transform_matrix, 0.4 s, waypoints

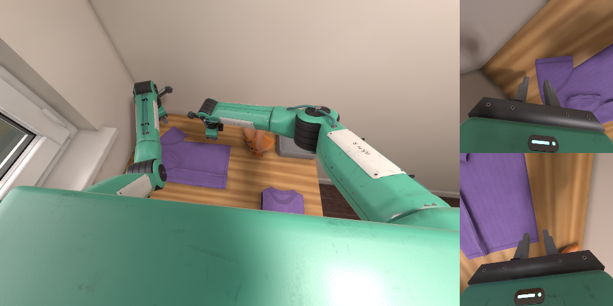R 618 131 105, 17 0 -99, 99 1 17, 28. L 693 407 102, 13 0 -99, -75 -65 -10, 31. Base. Head 6 60. Camera 123 9 814, 49 5 -87, 10 -99 0
right matrix: -0.008 0.985 0.171 0.618 1.000 0.008 0.001 0.131 0.000 0.171 -0.985 0.105; gripper: 0.028
left matrix: 0.647 -0.751 0.132 0.693 -0.758 -0.653 0.004 0.407 0.083 -0.103 -0.991 0.102; gripper: 0.031
base: 0.000 0.000 0.000
head: 0.103 1.046

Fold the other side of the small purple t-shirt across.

right matrix: -0.008 0.987 0.160 0.618 1.000 0.009 -0.001 0.128 -0.002 0.160 -0.987 0.053
left matrix: 0.616 -0.779 0.121 0.694 -0.784 -0.620 0.000 0.406 0.075 -0.095 -0.993 0.051
